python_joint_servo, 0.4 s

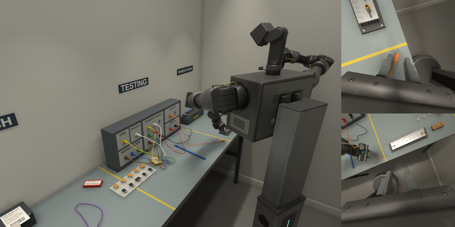R joints 125 76 -101 132 -80 10 130, 435 -396 410, 38 20 -91, 34 -94 -6, 30. L joints 73 -7 -108 63 -42 3 67, 506 -149 81, -3 -47 -88, -100 5 0, 30. Torso joints 916. Base. Camera -558 820 807, 83 -41 -37, -44 -90 -2
right.servo_j([2.188, 1.324, -1.760, 2.306, -1.388, 0.168, 2.276])
right.gripper.move(0.030)
left.servo_j([1.274, -0.130, -1.887, 1.093, -0.741, 0.052, 1.174])
left.gripper.move(0.030)
torso.move(0.916)
base.move(0.000, 0.000, 0.000)

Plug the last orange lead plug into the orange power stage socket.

right.servo_j([2.188, 1.324, -1.760, 2.305, -1.388, 0.168, 2.275])
left.servo_j([1.231, -0.225, -1.967, 0.894, -0.742, 0.158, 1.051])
